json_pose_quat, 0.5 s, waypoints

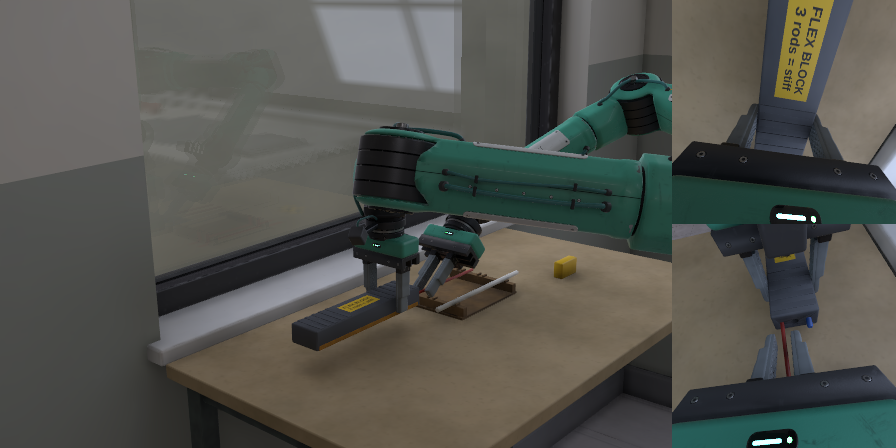R 637 100 64, 2 79 -61, 100 -2 0, 18. L 656 187 61, 0 0 -100, 100 -2 0, 58. Base. Camera -266 1308 626, 65 -70 -28, -74 -67 -3
{"right": {"position": [0.637, 0.100, 0.064], "rotation": [0.309, -0.640, -0.629, -0.316], "gripper": 0.018}, "left": {"position": [0.656, 0.187, 0.061], "rotation": [0.000, -0.714, -0.700, 0.000], "gripper": 0.058}, "base": [0.000, 0.000, 0.000]}

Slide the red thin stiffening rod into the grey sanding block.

{"right": {"position": [0.635, -0.057, 0.057], "rotation": [0.307, -0.638, -0.632, -0.314]}, "left": {"position": [0.656, 0.186, 0.062], "rotation": [0.002, -0.714, -0.700, -0.003], "gripper": 0.048}}
